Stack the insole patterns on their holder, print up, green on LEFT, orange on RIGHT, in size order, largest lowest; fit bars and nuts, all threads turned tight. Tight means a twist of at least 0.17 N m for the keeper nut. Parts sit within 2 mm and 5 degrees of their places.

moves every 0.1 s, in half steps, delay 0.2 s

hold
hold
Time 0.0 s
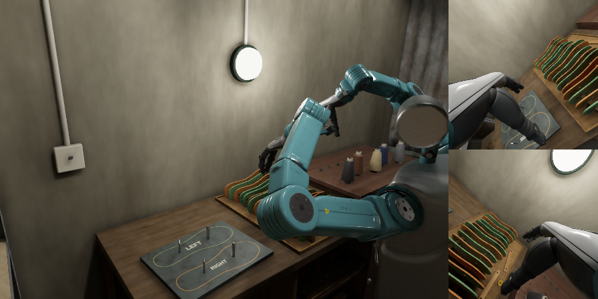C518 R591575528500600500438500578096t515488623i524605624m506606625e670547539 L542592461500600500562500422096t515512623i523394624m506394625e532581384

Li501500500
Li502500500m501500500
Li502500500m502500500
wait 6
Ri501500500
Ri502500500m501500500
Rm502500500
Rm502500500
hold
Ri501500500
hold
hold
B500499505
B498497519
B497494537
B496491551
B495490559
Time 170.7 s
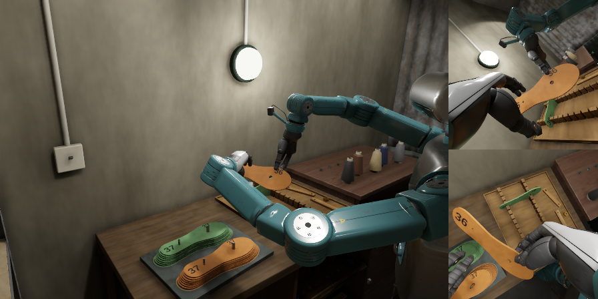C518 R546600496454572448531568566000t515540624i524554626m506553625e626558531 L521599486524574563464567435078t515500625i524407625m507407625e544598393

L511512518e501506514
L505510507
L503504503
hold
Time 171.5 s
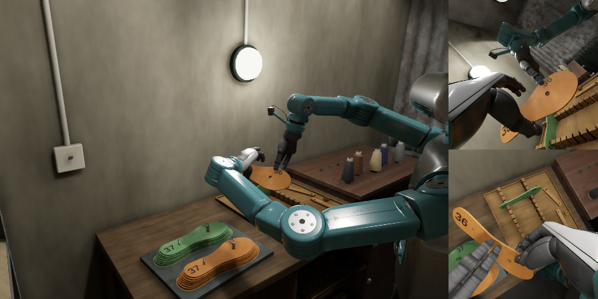C518 R546600496454572448531568567000t515540624i524554626m506553625e626558531 L526601492530571564458570442078t515499625i524407625m507407625e544599398

L507514519492506501500t500498500i500502500
L507514517t500491500i500505500m500505499
L505510510t500498500i500502500m500501500
Lt500493500i500504500m500504500
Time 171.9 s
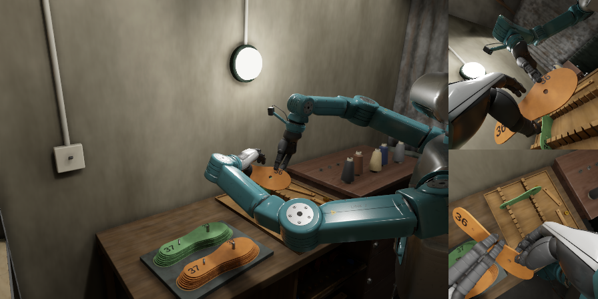C518 R546600496454572448531568567000t515540624i524554626m506553625e626558531 L528604495532574559455567440070t515495625i524411625m507410625e544598403

Lt500503500i500498500m500499501
Li500498500m500499500
hold
Lt500498500i500504500m500503500
Lt500496500i500505500m500505500
Li500505500m500505500
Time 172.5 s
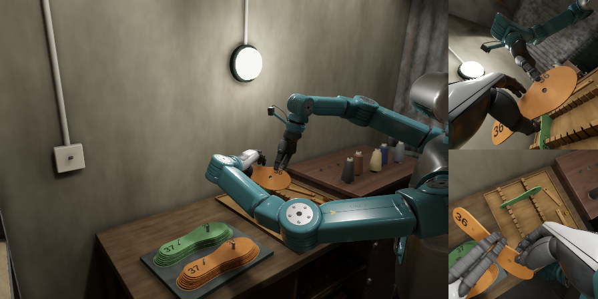C518 R546600496454572448531568567000t515540624i524554626m506553625e626558531 L528604496532574559455566440069t515495625i524411625m507411625e544599403

Lt500496500i500505500m500505500
Li500501500m500505500
Lt500501500m500505500
Lm500505500
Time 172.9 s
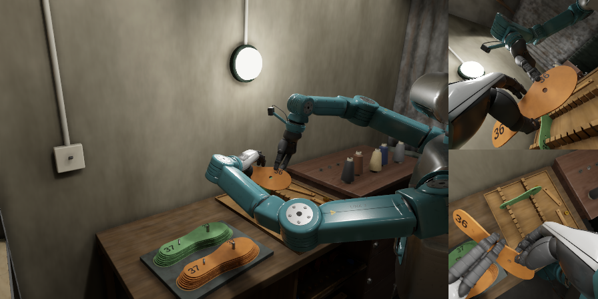C518 R546600496454572448531568567000t515540624i524554626m506553625e626558531 L528604496532574559455567440060t515491625i524416625m507417625e544599403

Lm500505500
Lt500498500i500502500m500501500
Lt500491500i500505500m500503499
Lt500485499i499507500m500506498
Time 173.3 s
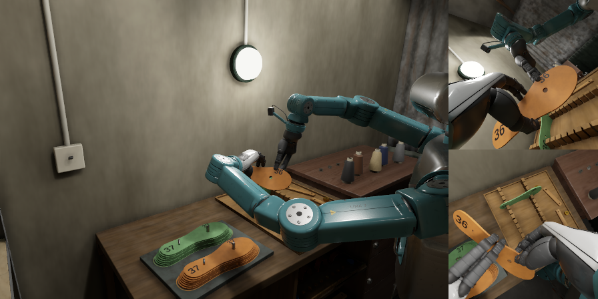C518 R546600496454572448531568567000t515540624i524554626m506553625e626558531 L528604496532574559455566440059t515492625i524416625m507422626e544599403

Lt501484499i499508500m500507498
Lt501484498i499509499m500509498
Lt501484498
hold
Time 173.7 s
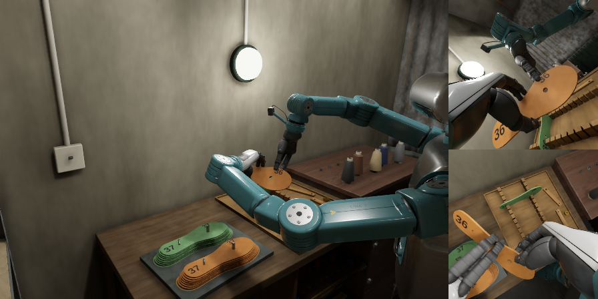C518 R546600496454572448531568567000t515540624i524554626m506553625e626558531 L528604496532574559455566440055t515489625i524417625m507422625e544599403

Lt500490498i500508499m499507499
Lt500498500i500505500m500503501
L500502500t500502501
Rt500517493m500494497 Lt500502501i500503501m500501501
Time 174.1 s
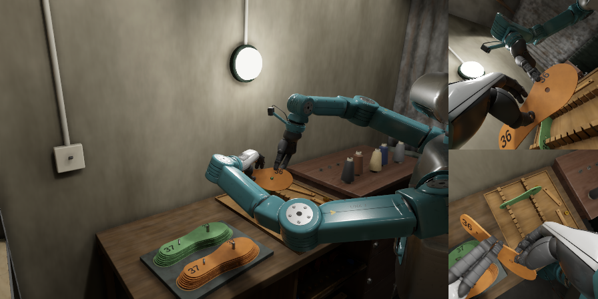C518 R546600496454572448531568567000t515539624i524554626m506552625e626558531 L528604496532574559455567440028t516472622i523427624m506433623e544599403

Lt500499500i500503500m500502500
Lt500497500i500504500
Lt500496499i500504499m500502499
hold
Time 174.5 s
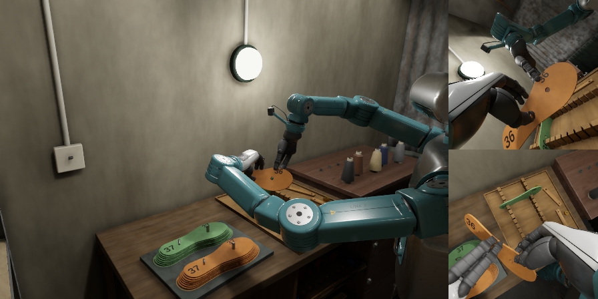C518 R546600496454572448531568567000t516539624i524554626m507552625e626558531 L528604496532574559455567440027t516473623i523428625m506434624e544599403

Lt500497499i500504499m500502499
Lt500497499
L500500500t500501501i500501500m500498501
L499498499t499515503i500489502m500485503
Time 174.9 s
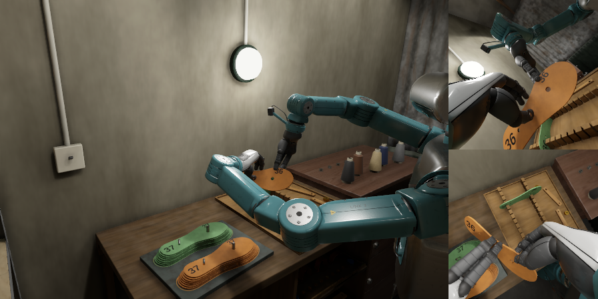C518 R546600496454572448531568567000t516539624i524554626m507552625e626558531 L528604496532574559455567440021t516469622i523430625m506436623e544599403

Lt499528502i500479501m500473502
Lt499528501i500478500m500474501
Li500484498m500483499
Li500494499
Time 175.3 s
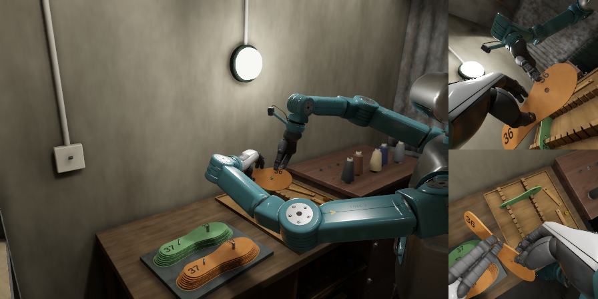C518 R546600496454572448531568567000t515539624i524554626m507552625e626558531 L528604496532574559455566440057t515488625i523415626m506417626e544599403

hold
hold
hold
hold
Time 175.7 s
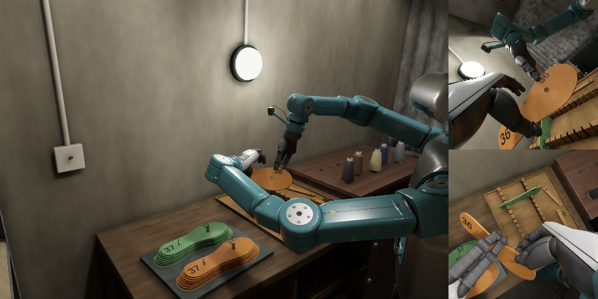C518 R546600496454572448531568567000t515539624i524554626m507552625e626558531 L528604496532574559455566440081t515501625i523405625m506405625e544598403

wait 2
Rt500517494m499495498 L500500497500500497500
L498500493499498492500
L493500486499496483500
L489500479500494476500
L489500479500494473500
L491498484500496476500
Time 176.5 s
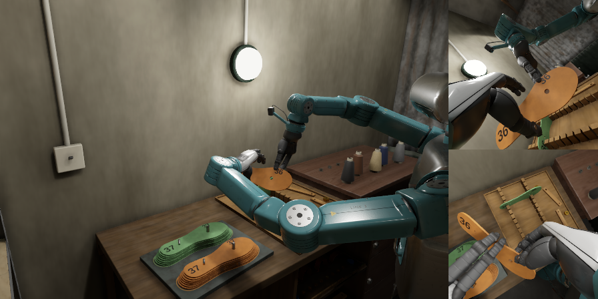C518 R546600496454572448531568567000t515539624i524554626m506553625e626558531 L527604494537572559462570439081t515501625i523405625m506405625e545600401

L495500490500498484500e506516500
L500504497
L503506503500500497500
L504506504
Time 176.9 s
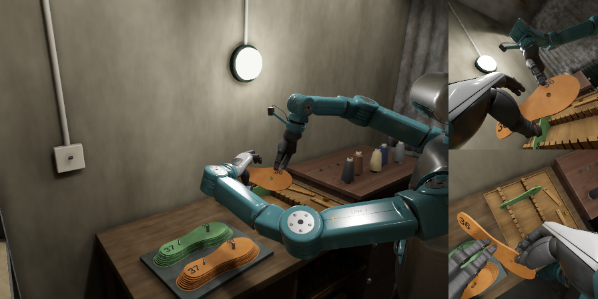C518 R546600496454572448531568567000t515540624i524554626m506553625e626557531 L526604491545565561474575439081t515501625i523405625m506405625e545603401

L504506504
hold
hold
L500498503501500501500i500501500m500501500
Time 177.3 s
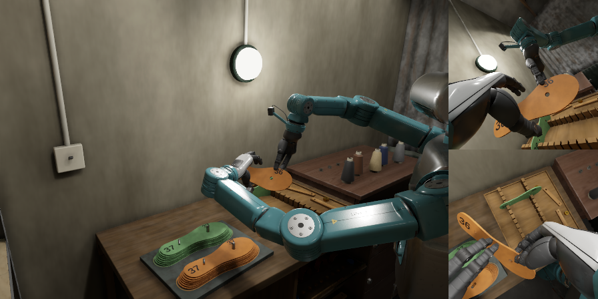C518 R546600496454572448531568567000t515540624i524554626m506553625e626557531 L527605491546565560475575438081t515501625i523405625m506405625e545604401

L502498504502500507500t501496500i500505500m500505500
L505498507504498514500
L508502512504498517500t500496500
L511506515504500517500t500497500i500503500m500502500
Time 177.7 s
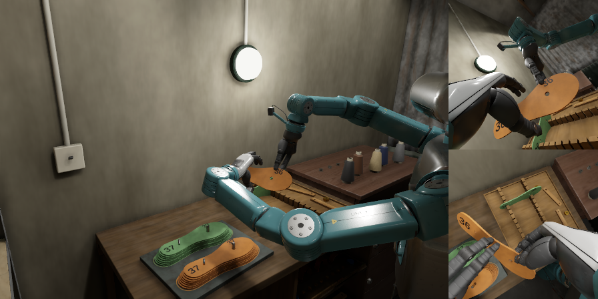C518 R546600496454572448531568567000t515540624i524554626m506553625e626557531 L527605493542567562471574439074t515498625i523409625m506409625e545604401

L508508515504500511500t500499500i500501500m500501500
L505508510
hold
hold
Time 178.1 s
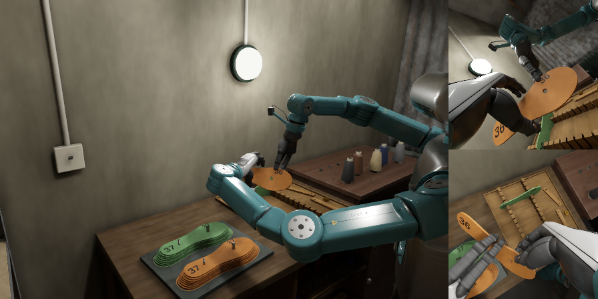C518 R546600496454572448531568567000t515540624i524554626m506553625e626557531 L529606495536568563466573441070t515496625i523411625m506411625e546605401

hold
Lt500496500i500506500m500505500
hold
Lt500496500i500506500m500505500
Lt500496500i500505500m500505500
Lt500496500i501500500m500505500
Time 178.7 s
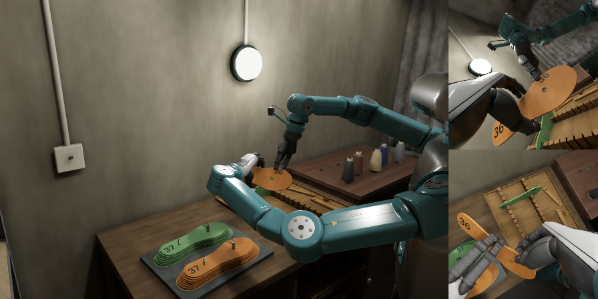C518 R546600496454572448531568567000t515539624i524554626m506553625e626557531 L529606495536568563466573441063t515493625i523416625m506415625e546605401

Lt500501500i500499500m500505500
Lm500505500
Lm500505500
Lt500499500i500501500m501500500
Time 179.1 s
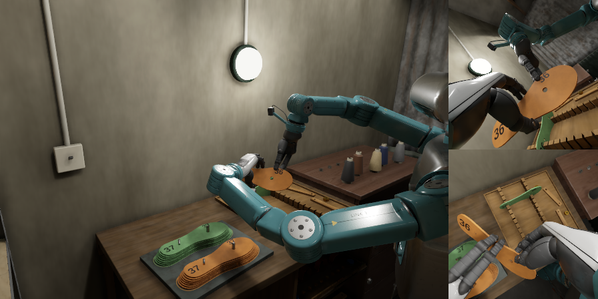C518 R546600496454572448531568567000t515540624i524554626m506553625e626558531 L529606495536568563466573441059t515492625i524416625m506420625e546605401

Lt500492499i500504500m500502499
Lt501486499i500507500m500504499
Lt501484499i500508500m499507499
hold
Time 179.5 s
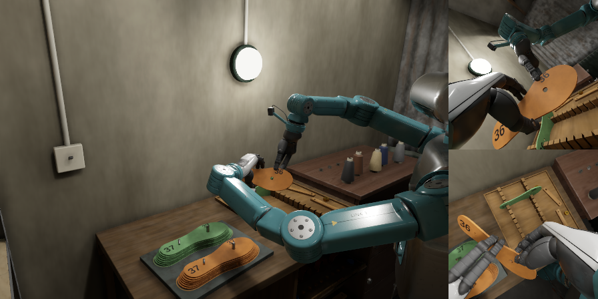C518 R546600496454572448531568567000t515540624i524554626m506553625e626558531 L529606495536568563466573441056t515490624i524417625m507422625e546605401

Lt501484498i499510499m500510498
hold
Lm500509498
hold
R500498500t500508497i499496498m500497499 L501498501
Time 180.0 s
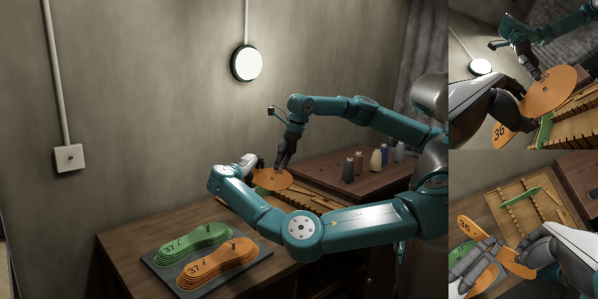C518 R546600496454572448531568567000t515540624i524554626m506553625e626557531 L529606495536568563466573441054t515490624i523418625m506423625e546605401

R500496500t501500500i500499500m500499500 L501496501
R500494500t500499500i500501500m500501500 L500496500
Rt500499500i500502500m500502500
Rt500499500i500502500m500503500 L500498500
Rt500498500i500503500m500503500
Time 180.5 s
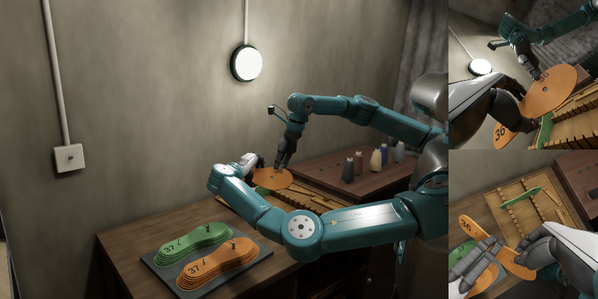C518 R546599496454572448531568567003t515537625i524556626m507554626e626557531 L529606496536568563466573441054t515490624i523419625m506423625e546605401

R502494504t500494500i500507500m500507500
R507484514i500506500
R512476526501498499500 L497502495497498500500
R514472536503496500500i500501500 L493506486493492499500
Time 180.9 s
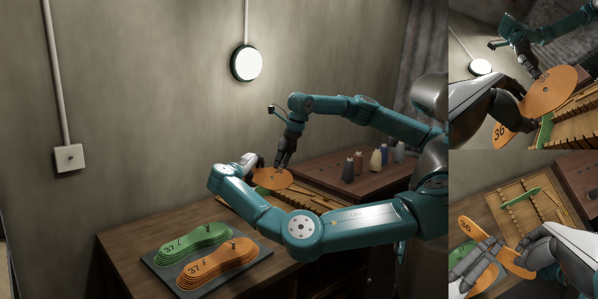C518 R546597497454572448531568567013t515533625i524562626m507561626e627557532 L529606495536568563466573441054t515490624i523419625m506423625e546605401

R510484549513488498500t500501500i500498500m500499500 L484518464486480498500
R507510565527474494500 L471530439473464497500e503490403
R503534581539458492500 L458540418463450497500e508474382
R503550596549448493500 L452546407459442495500e516464383
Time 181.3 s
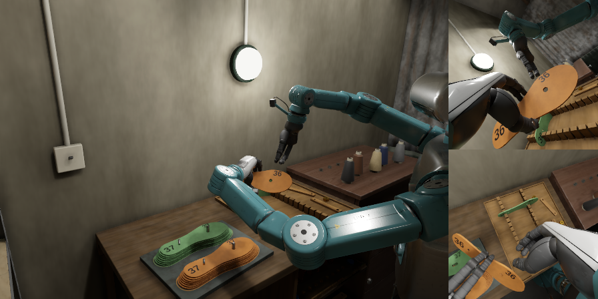C518 R549595508460578451525560576014t515532625i524561626m507561626e629555534 L525610488528575560476566428054t515490624i523419625m506423625e546604389

R502558606555444492500 L450550402456440496500e522454394
R502564606557442489500 L447550403454440497500
R502562606557442489500e516510527 L445550403454440497500e512472457
R504562605559440491500e522510533 L446552404456438496500e518464452
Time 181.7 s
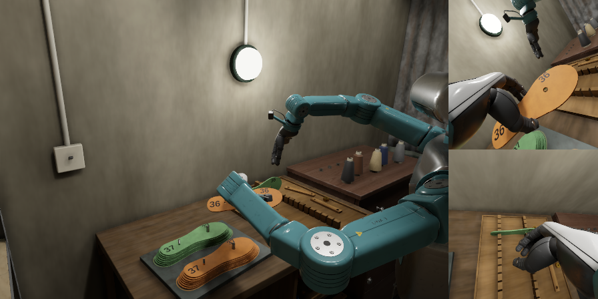C518 R550607530482595473492526596013t515532625i524561626m507561626e631558539 L513621467507591540514539409054t515490624i523419625m506423625e550595367

R505562600556442491500e523514537 L449556407457440497500
R504560595552446493500e526518537 L452558415460446497500
R502548576542458495500 L462550437469458496500
R503532551528472495500 L475536462480474498500
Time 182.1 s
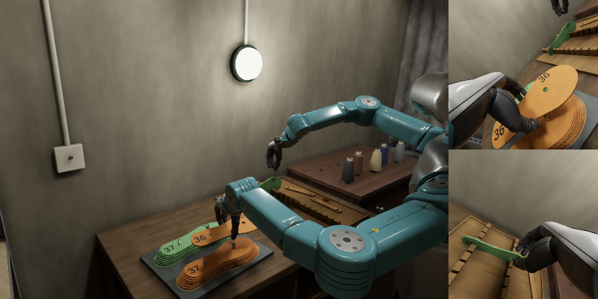C518 R552620553494599509453489588013t515532625i524561626m507561626e636561546 L502633447499599511553510416054t515490624i523419625m506423625e552590360

R502516525514484499500 L489520482490488499500
R501506508
L500502500
hold
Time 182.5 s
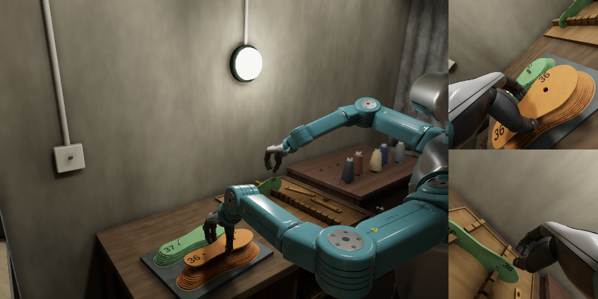C518 R552625561494598521441479578013t515532625i524561626m507561626e639563549 L498638441499600502563502422054t515490624i523419625m506423625e552590360

L500500500
R500506500
R500516500 L500502500
R500530500501500499500 L500504500
R499540499 L500506500
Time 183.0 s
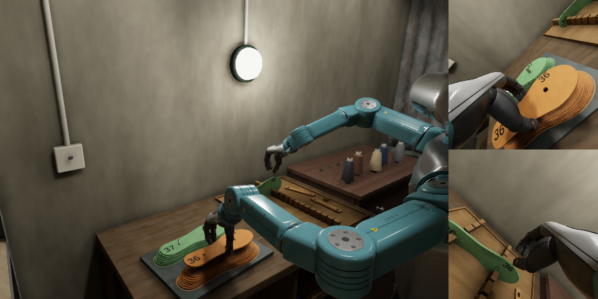C518 R552626561493598521441479578013t515532625i524561626m507561626e638563549 L498638441499600502563502422054t515490624i523419625m506423625e552590360

R499540499t500506500i500494500m500494500 L500508500
R500534500 L500510500
R500524500t500506499i500493499m500494499e494510498 L500510500
R500514500t500506499i500494499m500494499e497502497 L500512500
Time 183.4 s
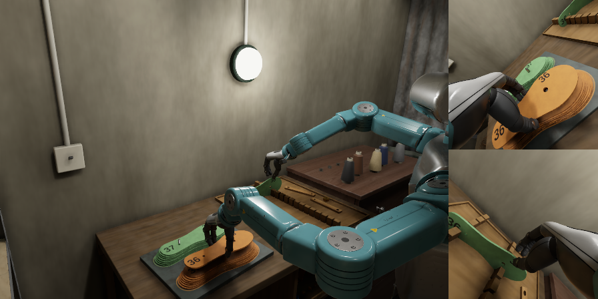C518 R552634560494597522441479578008t515535625i524558626m507558626e637568549 L498640441499600501563502422054t515490624i523419625m506423625e552591360

Rt500502499i499498499m500499499e499500499 L500512500
R501504499t501507497i498496498m499497498 L500508500500498500500
Rt502514495i498494497m499494497
Rt502517494i498491497m499492496 L500500500
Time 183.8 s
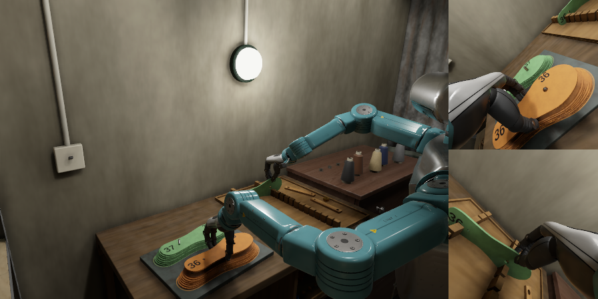C518 R552636561494597522441479578001t515538624i524554626m507554625e636568549 L498642441499600502563502422054t515490624i523419625m506423625e552591360

hold
Rt502515494
hold
R500494500 L500504500t500491500i500504500m500504499
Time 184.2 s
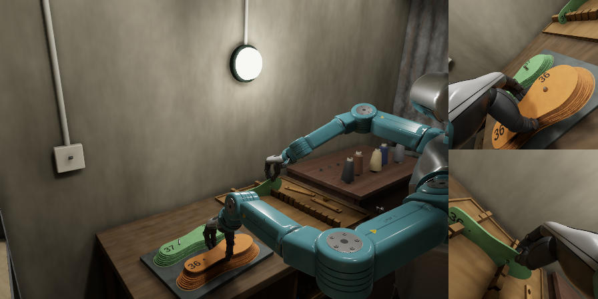C518 R552636560494597522441479578000t515540624i524554626m506554625e636568549 L498643441499600502563502423054t515490624i523419625m506423625e552591360

R500478500 L500512500t500499500i500501500m500501500
R500448500 L500514500t500501500i500499500m500499500
R500414500e513456498 L500508500t500501500i500498500m500498500
R500398494497504500500e512446489 L500500500t500501500i500497500m500497500
R498396485492508501500e508450485 L500492500t500502500i500497500m500497500
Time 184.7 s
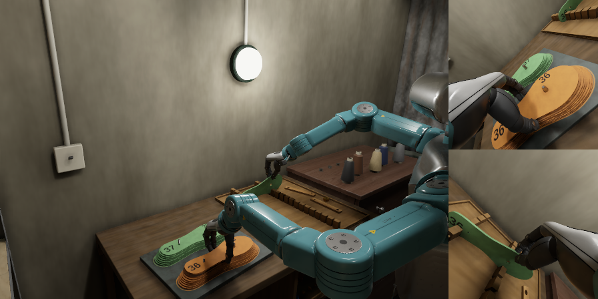C518 R552629560494597522441479578000t515540624i524554626m506554625e638563549 L498645441499600502563502423057t515492624i524417625m506422625e552592360

R496414459479520503500e493462475 L506468508507508501500t500507500i500492500m500489500
R493440427463538505500 L516434525514520502500t500507500i500492500m500487500
R491460399452552509500 L527412545524536506500t500502500i500498500m500494500
R490474382443560511500 L541412566535554509500t500503500i500497500m500495500
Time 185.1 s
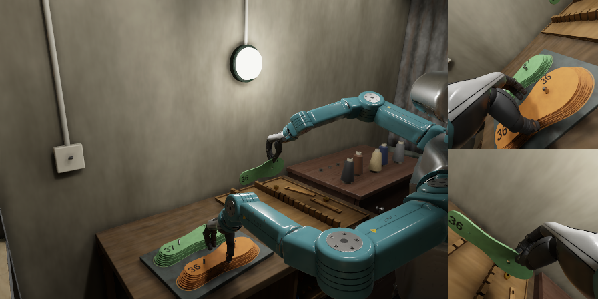C518 R551609554494599511450487586000t515540624i524554626m506554625e637555544 L499640443499600505560505420069t515496624i524411625m507414626e553591360

R491482374440562511500 L547418579540564509500t500502500
R491486374438562509500e471504461 L548418585546568509500
R491486374438562509500e475500465 L548416588549568508500
R494484374440562511500 L548418588547568510500
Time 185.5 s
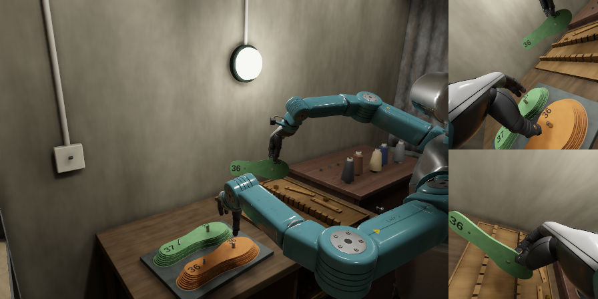C518 R549604527483595474491524597000t515540624i524554626m506554625e629556535 L508621458500595530524530408078t515500624i524407625m507407626e551592363

R496488387447556509500 L547422589545568510500
R496492414458544505500 L545428591543566509500
R497494446472528505500 L543448584537556506500
R500496476486512504500 L539478574527538505500e492508594
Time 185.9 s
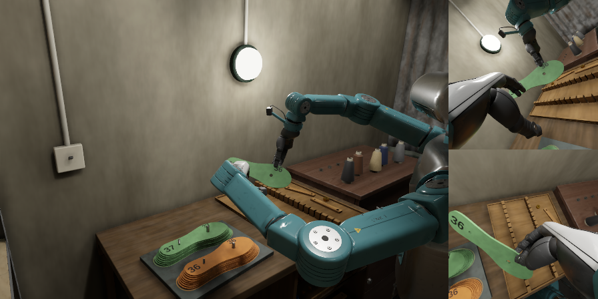C518 R546600501460577451526561575000t515540624i524554626m506554625e626557531 L519603477517581557477559423079t515500624i524407625m507407626e545598383

R501500493 L529502555516522503500e498506560
L515514532
L505514515
hold
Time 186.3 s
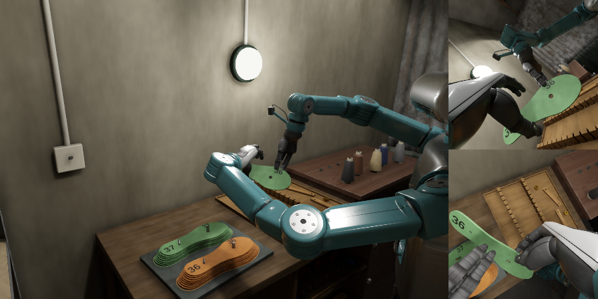C518 R546599496454572448531568566000t515540624i524554626m506554625e626558531 L527599492530571564458570443079t515500624i524407625m507407626e544599398

hold
hold
hold
L501504501496500502500t500498500
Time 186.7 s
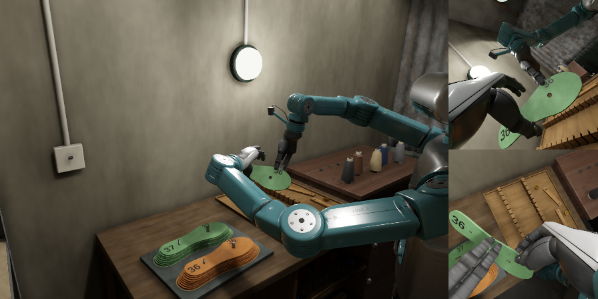C518 R546599496454572448531568566000t515540624i524554626m506554625e626558531 L527600493530571564458570443079t515500624i524407625m507407626e544600398

L503506505492498503500t500494501i500503501m500502500
L506510511492498503500t500497500i500502500
Rt502515495i498491496m500493497 L508514512493498505500t500497500
L506514511t500492500i500503500m500504500
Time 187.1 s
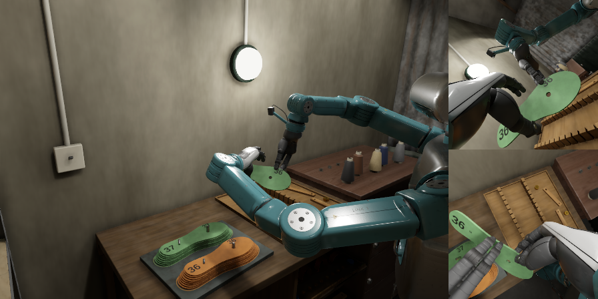C518 R546599496454572448531568566000t515540624i524554626m506554625e626558531 L527602494528574561457567439073t515496625i524409626m507408626e544599399

L503510508t500501500i500499500m500500499
Lt500495500i500503500m500503500
Lt500503500i500501500m499500500
L500500500m500500501
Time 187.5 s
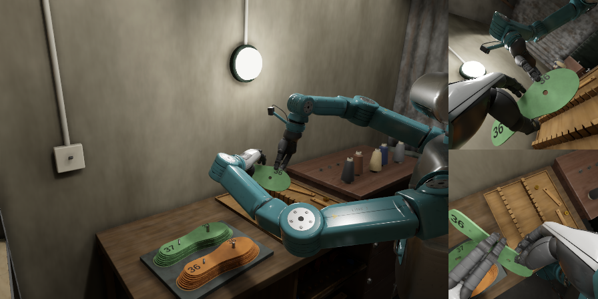C518 R546599496454572448531568566000t515539624i524553625m507553625e626558531 L528604496527575560456565438067t515493625i524411626m506411625e544600399

Lm500499500
hold
L500500500504500498500
L500500500507500498500
L500500503510502498500
L500502503510502498500
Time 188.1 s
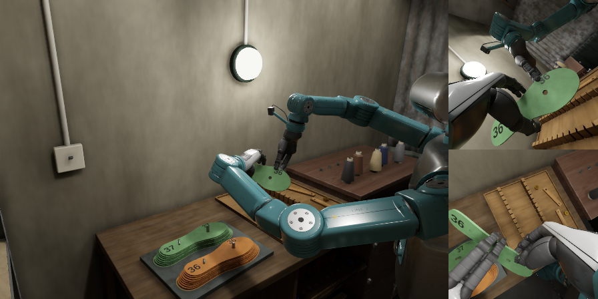C518 R546599496454572448531568566000t515539624i524553625m507553625e626558531 L528604496527573562457567440070t515495625i524411626m506410625e545601399

hold
hold
hold
Lt500499500i500501500m500503500
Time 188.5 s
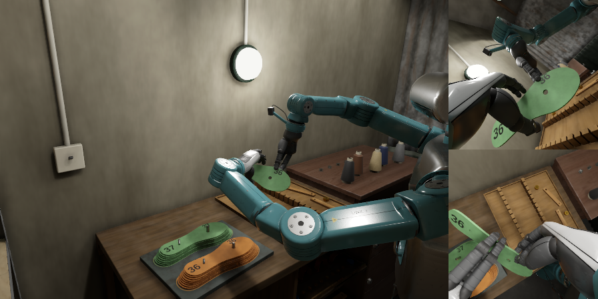C518 R546599496454572448531568566000t515539624i524553625m507553625e626558531 L528604496529570565457570443070t515495625i524411626m506410625e545602400

Lt500497500i500503500m500505500
Lm500505500
Lt500497500i500504500m500505500
Lt500497500i500504500m500505500
Lt500497500i500504500m500505500
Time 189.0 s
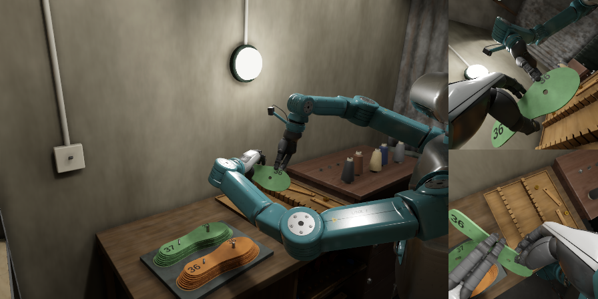C518 R546599496454572448531568566000t515539624i524553625m507553625e626558531 L528604496529570565457570443063t515493625i524414626m506416625e545602400

Lt500497500i500504500m500505500
Lt500501500i500499500m500505500
Lt500499500i500500499m500501500
Lt500492499i500503499m500503499
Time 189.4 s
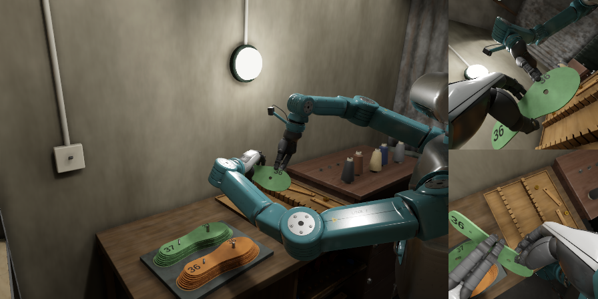C518 R546599496454572448531568566000t515539624i524553625m507553625e626558531 L528604496529570565457570443058t515491625i524417626m506421626e545602400

Lt501485499i500507500m500505499
Lt501484498i500507500m500507498
Lt501483498i499509500m500509498
Lm500510498
